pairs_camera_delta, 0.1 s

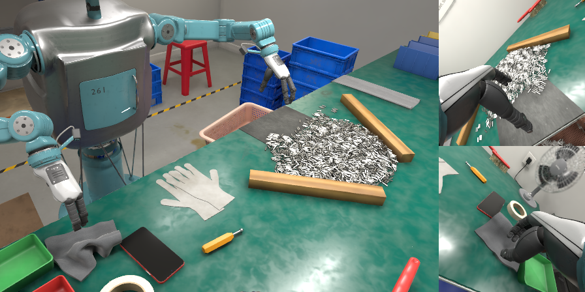R -326 162 745, -2 84 54, 64 43 -64, 30, tips 15 24 124, 21 69 125, 4 69 125. L 195 -180 1153, -5 82 58, -70 -44 56, 96, tips 15 12 123, 21 -106 124, 4 -106 125. Camera 640, 6 -82 -57

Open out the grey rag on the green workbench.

R: position x=-1 y=+17 z=+14 rotation rx=-0.3 ry=+0.2 rz=-0.4 grip=+1 thumb thumb_x=+0 thumb_y=+0 thumb_z=+0 index index_x=+0 index_y=+1 index_z=+0 middle middle_x=+0 middle_y=+0 middle_z=+0 | L: position x=+0 y=+0 z=+0
